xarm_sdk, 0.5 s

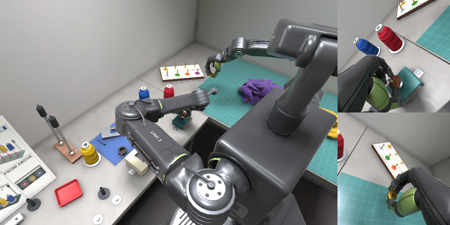R 457 -383 140, -1 0 -100, 99 -12 -1, 17, tips 14 32 124, 23 64 125, 6 65 125, -10 43 56, -22 42 51. L 414 -121 52, 0 1 -100, -99 12 0, 14, tips 17 -26 106, 17 -66 108, 6 -43 67, -10 -41 60, -21 -40 54. Base. Camera -17 401 782, 49 -49 -73, -69 -72 2
right.set_servo_cartesian([457.4, -382.8, 139.5, -179.3, -0.1, 82.8])
right.set_gripper_position(152)
right.move_thumb(14.4, 32.4, 123.5)
right.move_index(23.0, 64.4, 125.3)
right.move_middle(5.8, 64.7, 125.1)
right.move_ring(-9.7, 43.2, 55.6)
right.move_little(-22.1, 42.1, 51.0)
left.set_servo_cartesian([413.6, -120.7, 52.1, 179.9, 0.5, -96.9])
left.set_gripper_position(122)
left.move_thumb(17.4, -26.0, 106.3)
left.move_index(17.3, -66.2, 107.7)
left.move_middle(6.3, -43.5, 66.8)
left.move_ring(-9.6, -41.1, 59.8)
left.move_little(-21.1, -40.4, 53.8)
base.move(0.0, 0.0, 0.0)

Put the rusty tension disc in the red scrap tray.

right.set_servo_cartesian([457.4, -382.7, 139.8, -179.3, -0.2, 82.8])
right.set_gripper_position(19)
right.move_thumb(15.3, 44.4, 119.6)
right.move_index(22.8, 57.7, 122.7)
right.move_middle(5.8, 59.4, 123.2)
right.move_ring(-9.8, 43.3, 55.3)
right.move_little(-21.5, 41.3, 51.6)
left.set_servo_cartesian([414.0, -119.8, 95.2, 180.0, 0.5, -96.9])
left.set_gripper_position(0)
left.move_thumb(17.4, -29.1, 105.3)
left.move_index(18.3, -60.2, 105.8)
left.move_middle(6.3, -44.9, 64.3)
left.move_ring(-10.4, -42.4, 57.4)
left.move_little(-21.2, -41.5, 52.1)
base.move(-0.1, 0.1, 0.0)
